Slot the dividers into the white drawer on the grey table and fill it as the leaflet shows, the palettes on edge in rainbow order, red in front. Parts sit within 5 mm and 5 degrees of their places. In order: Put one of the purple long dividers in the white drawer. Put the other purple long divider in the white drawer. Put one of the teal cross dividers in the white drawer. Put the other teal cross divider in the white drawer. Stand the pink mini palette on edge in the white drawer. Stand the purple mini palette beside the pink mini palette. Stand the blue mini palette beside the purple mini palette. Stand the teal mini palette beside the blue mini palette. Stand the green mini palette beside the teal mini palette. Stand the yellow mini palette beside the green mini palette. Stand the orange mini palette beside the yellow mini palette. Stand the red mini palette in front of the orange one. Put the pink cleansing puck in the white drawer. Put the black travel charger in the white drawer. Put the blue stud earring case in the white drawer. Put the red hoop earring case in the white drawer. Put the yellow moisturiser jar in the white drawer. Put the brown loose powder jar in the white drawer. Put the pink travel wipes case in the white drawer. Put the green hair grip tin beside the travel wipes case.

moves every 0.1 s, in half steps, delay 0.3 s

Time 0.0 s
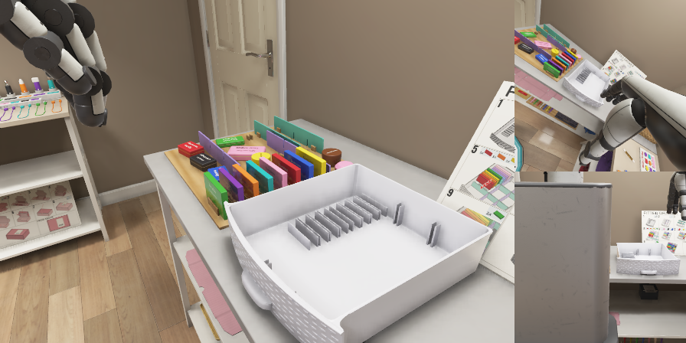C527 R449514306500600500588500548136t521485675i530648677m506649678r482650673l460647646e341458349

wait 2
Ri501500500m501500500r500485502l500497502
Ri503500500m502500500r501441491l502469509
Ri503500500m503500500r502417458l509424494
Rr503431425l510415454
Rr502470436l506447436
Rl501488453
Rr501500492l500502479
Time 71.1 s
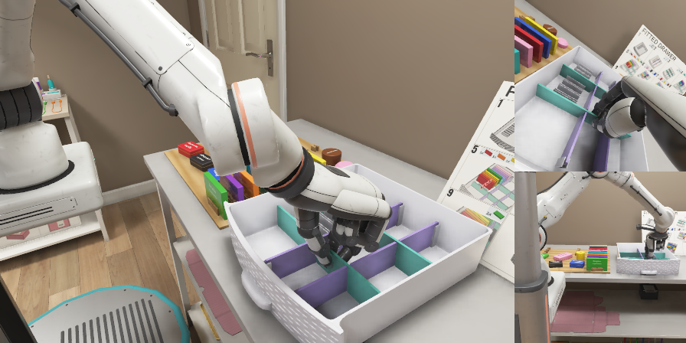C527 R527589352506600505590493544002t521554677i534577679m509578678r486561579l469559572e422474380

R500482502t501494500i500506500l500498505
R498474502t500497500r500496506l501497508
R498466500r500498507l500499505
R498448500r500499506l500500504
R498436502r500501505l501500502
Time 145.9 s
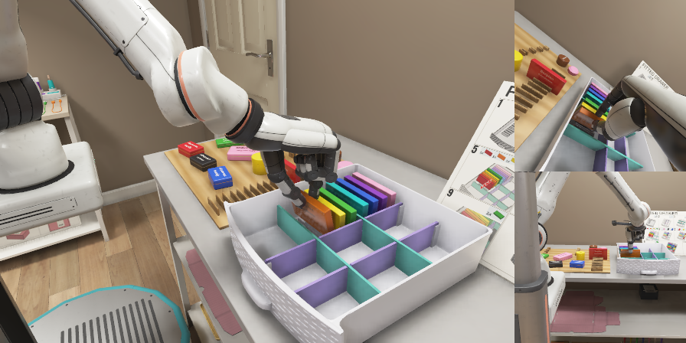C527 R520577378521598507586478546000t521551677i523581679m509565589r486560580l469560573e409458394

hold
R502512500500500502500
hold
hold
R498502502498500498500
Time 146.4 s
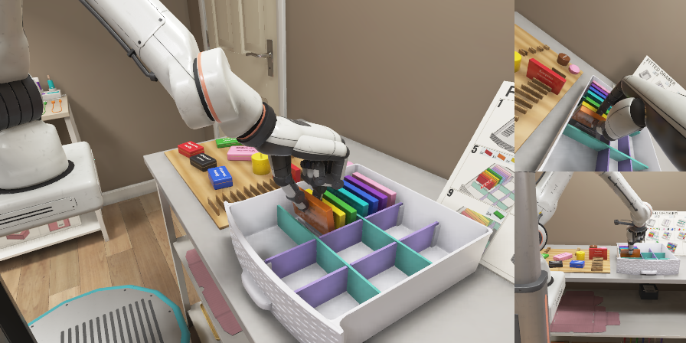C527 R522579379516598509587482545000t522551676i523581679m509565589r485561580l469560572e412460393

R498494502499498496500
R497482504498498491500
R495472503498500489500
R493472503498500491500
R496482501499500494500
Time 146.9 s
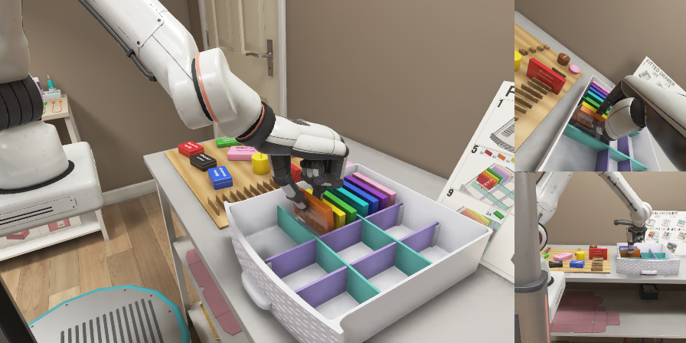C527 R522579379517598508587481546000t522551676i523581679m509565589r485561580l469560572e412460393

R498492502
hold
hold
hold
hold
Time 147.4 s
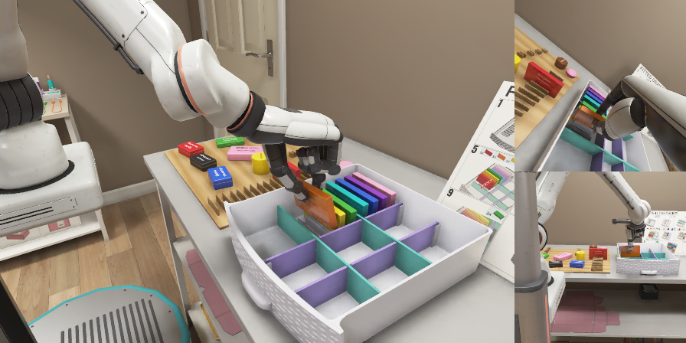C527 R522574379524597507585476546000t522551676i523581679m509565589r485561580l469560572e408458395

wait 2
R500508502497500505500
R500518502496500509500
R500518502
R498512500
R498504500
R496502501
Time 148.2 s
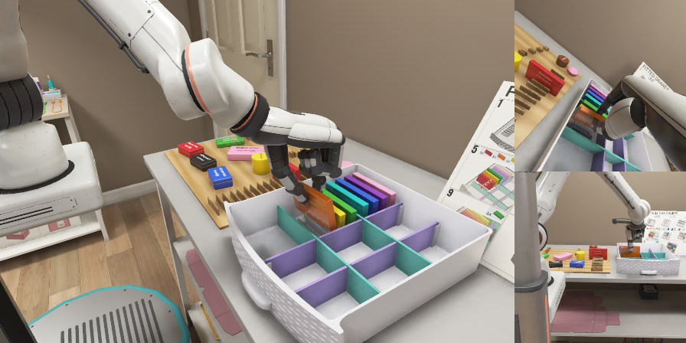C527 R522575379521598506586479547000t522551676i523581679m509565589r485561580l469560572e409458395

R492502498
R491502496
R495502497500500502500
R500504498501500506500
R506508501500500508500
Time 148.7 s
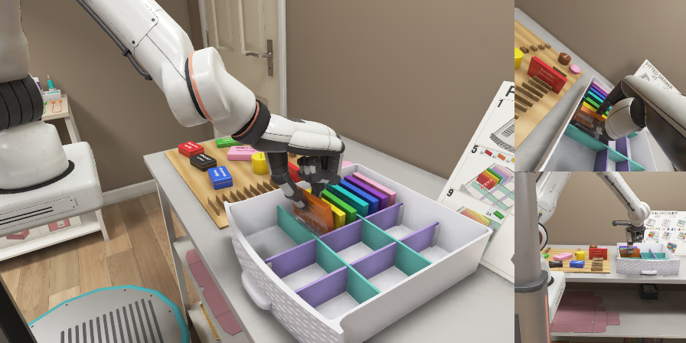C527 R521579379520598505586480547000t522551676i523581679m509565589r485561580l469560572e410459394

R506510501501500506500
R506510501501500506500
R506506501501500504500
R502504502502500502500
R500500502
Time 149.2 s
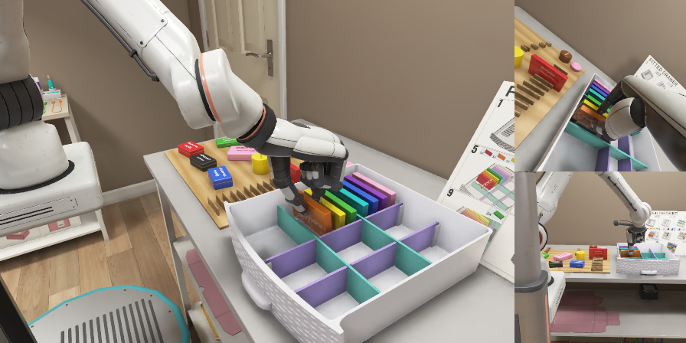C527 R522581378515599506587484547000t522551677i523581679m509565589r485561580l469560572e413461393

hold
hold
R496498501t501509498i502490497
R494498499t500503499i500497499
R496496499t500499500i500501500
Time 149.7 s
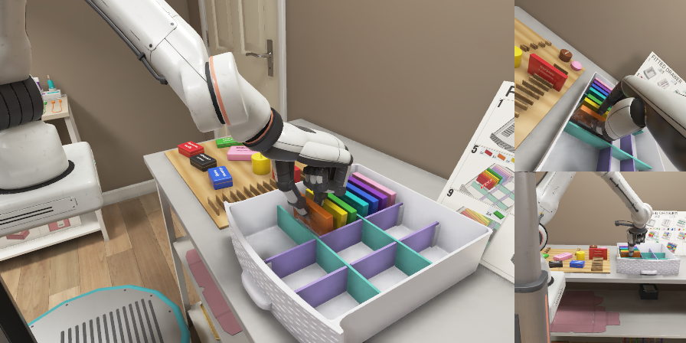C527 R522582378513599507587486546000t522551676i523581679m509565589r485561580l469560572e414462393

R496492499t500499500i500501500
R498488502t500498500i500502500
R498482502t500498500
R498478502t500495499i499507499m500499502r500499502l500499502
R497470504t500496500i499505499m500501505l500500504
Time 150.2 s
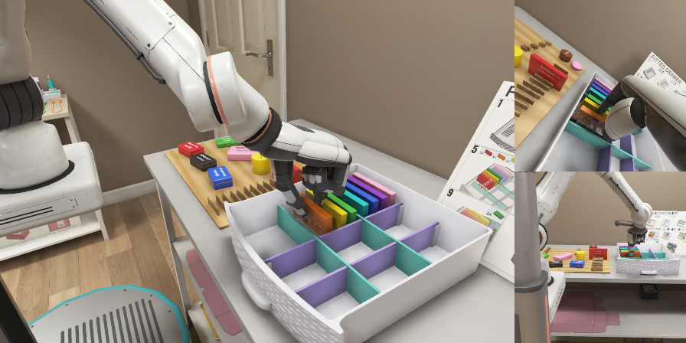C527 R522582378513599507587486546003t522549677i523583679m509565589r485561580l469560572e414461393

R497454516500500502500t499498500m500499507r500497508l501498505
R493442535499500504500m499498511r500498506l502497508
R488462567497500505500t500501500i500499500
R485488593497500505500m500501504r500500503l500499503
R484504607496500507500m500500503r500500503l500500502
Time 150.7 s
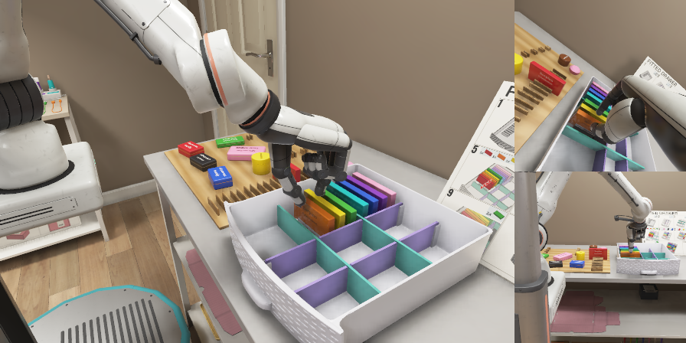C527 R522574380512599507587486546011t522544677i522589678m509564594r485559583l468559576e410459395

R482504607496498507500r500500503l501500502
R482504607496498507500r500500503
R483504603496500507500m500500502r500500503l501499501
R485506595499498506500l501499501
R488510579499498504500
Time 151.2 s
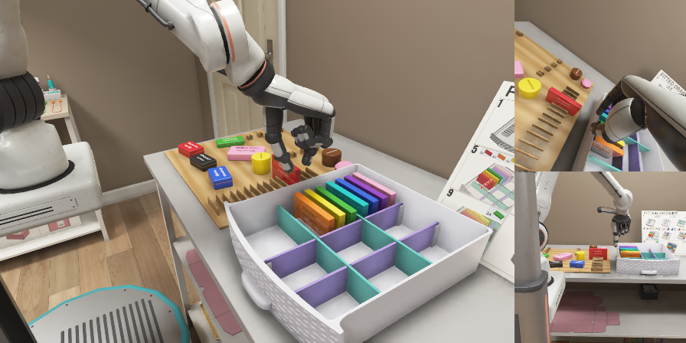C527 R518570404506600504588493547009t521545677i522588678m509562604r486558590l469556583e404453406

R492518547r500500501
R496522518
R498514502502500500500
hold
hold
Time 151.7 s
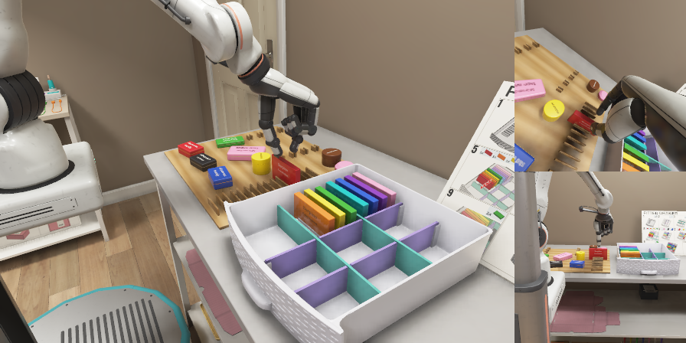C527 R515574426501600501588498547008t521545677i522588678m509562605r486557593l470555585e402452413

R498498500500500500500
hold
hold
hold
R498504500t500501500i500499500
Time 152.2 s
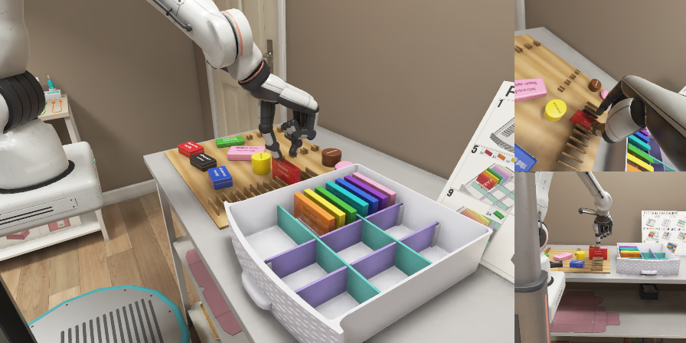C527 R515576426501600501588499547008t521545677i522588678m509562605r486557594l470555585e403452413

R498510502t500505499i500495499m500500498r500500499l500500499
R498518502t500501500i500499500m499500500r500499500l500501500
R498524502t500505499i500495499m500500499r500500499l500500499
R498522500t500499501i500501501m500500501r500500501l500500501
R498516500t500503499i500497499m500500499r500501500l501500500
Rt500498501i500502501m500500501r500500501
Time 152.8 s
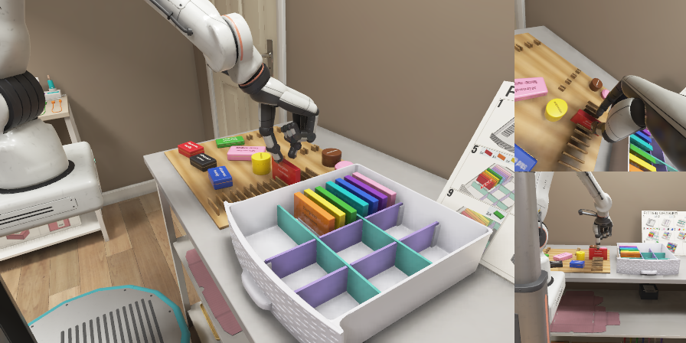C527 R514578427501600501588499547004t522548676i522585678m509562604r486557593l470555584e404453413

hold
hold
hold
Rt500504500i500496500
Rt500507500i501493500
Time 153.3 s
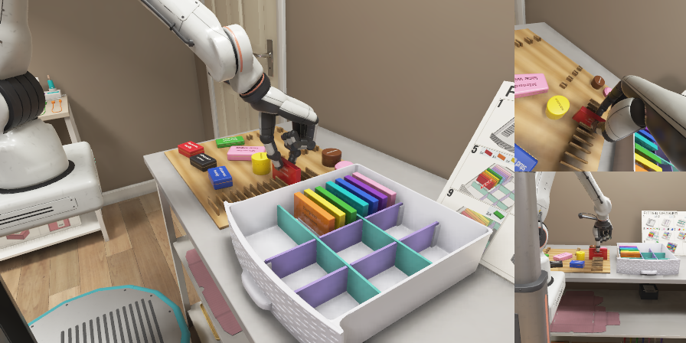C527 R514582427501600501588499547005t521548677i522585678m509562605r486557594l470556584e406454413

Ri501493500
Rt500502499i500497499
Rt501507497i501493497m500500498r500500499l500500499
Rt501512496i502489496m500499495r500500496l500500496
R498496500t501514495i502487495l501500496
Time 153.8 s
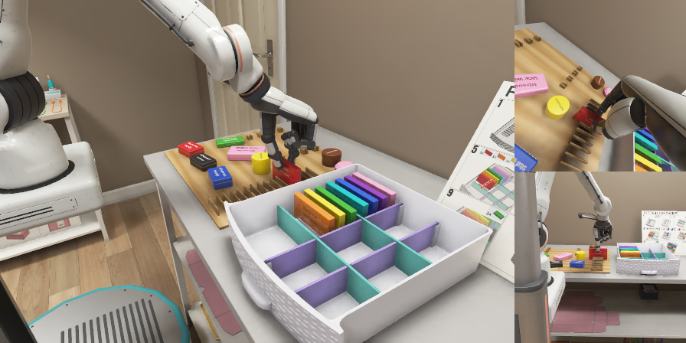C527 R514582427501600501588499547000t521550678i523582679m509562605r486557594l470556584e406454413

R498486500m500500495r500500496l501501496
R498470500t501513496i502487496m500500495r500500496l501501496
R498444500r500500496
R497422495m500500496r500501496l500501497
R499414477501500496500m500500496r500501496l500501497
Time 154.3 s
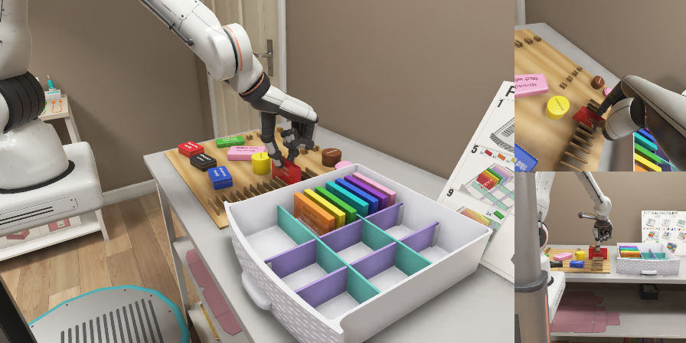C527 R514581427501600501588499547000t521551676i523581678m509561600r486557589l470556580e406454413

R500420453501500494500
R499444424502500492500m500500496r499501496l500501497
R499464404502500490500
R499472396502500488500m500501497r499502498l500501498
R499474394502500488500
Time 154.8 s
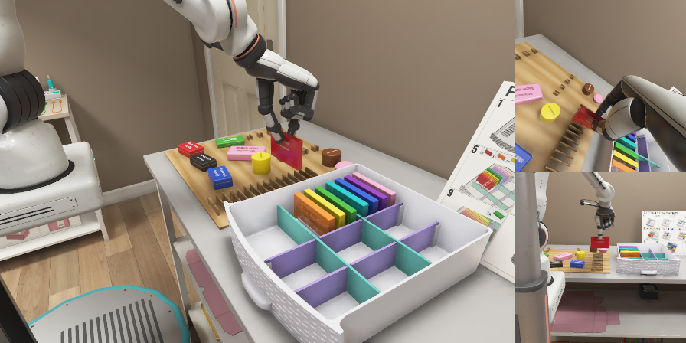C527 R514562422504600502588496547000t521551676i523581679m509562594r486558583l470558575e395450413

R501476396502500488500m500502498r500502499
R501480394502500488500
R499504404502500490500
R501532416502500492500
R500562449501500494500
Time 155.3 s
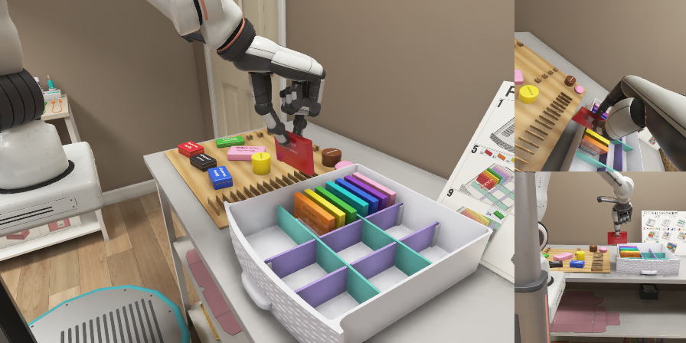C527 R515554394515599504587484547000t521551676i523581679m509563590r486560580l469559573e393450407

R500574480
R498560498
R498536502
R498514502
R497504504
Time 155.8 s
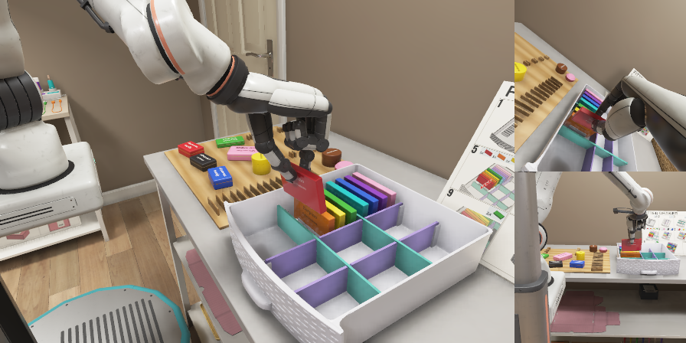C527 R516564376522597507585477547000t521551676i523581679m509564589r486560580l469559572e401454397

hold
hold
Rt503513496r500501499
hold
hold
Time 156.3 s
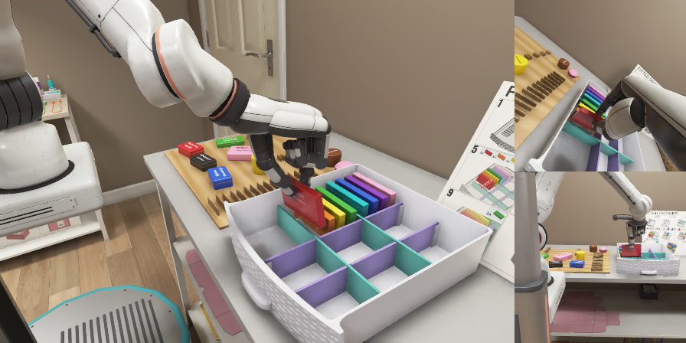C527 R516569376522597506585478547000t521551676i523581679m509564589r486560580l469559572e403455396

R498508502500502500500
R497520504500504500500
R497528504
R498524502
R498518502
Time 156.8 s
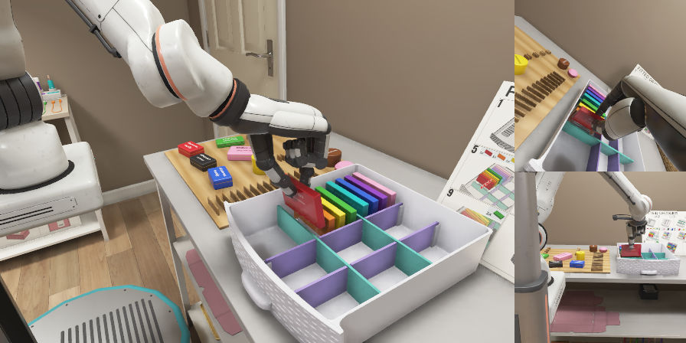C527 R516570376522597506586478546000t522551676i523581679m509564589r486561579l469559572e403455396

R498510502
R498506502
R498502500
R495502497
R491502496
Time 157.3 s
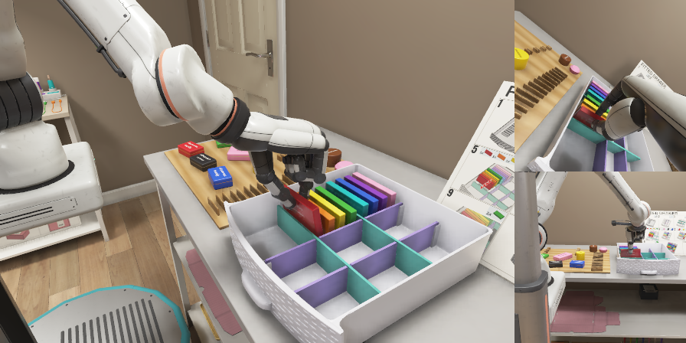C527 R516576376522597506586478546000t522551676i523581679m509564589r486561579l469559572e406457395

R494504499502500502500
R502504500501500504500
R506506499501500506500
R506508501501500506500
R506508501501500506500
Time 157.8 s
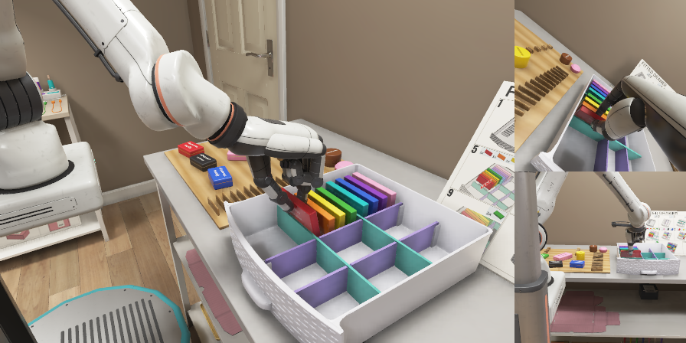C527 R515578376521597506586478545000t522551676i523581678m509564589r486561579l469559572e406457394

R506508501501500506500
hold
hold
R498498502
hold
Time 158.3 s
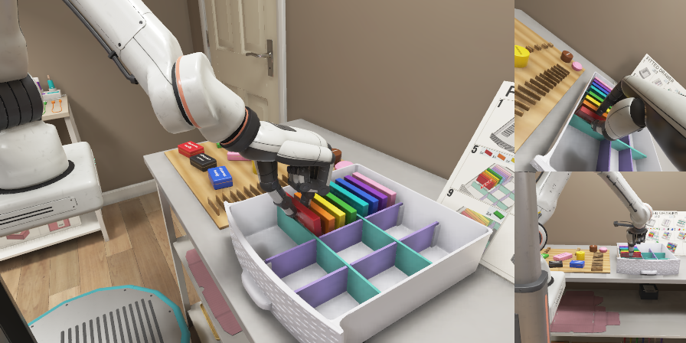C527 R516581376515599507588483545000t522551676i523581679m509564589r486561579l469559572e410459393

hold
hold
R496498499t501507498i501493498
R494498499t500501500i500500501
Rt500499500i500501500
R498494500t500498500i500501499
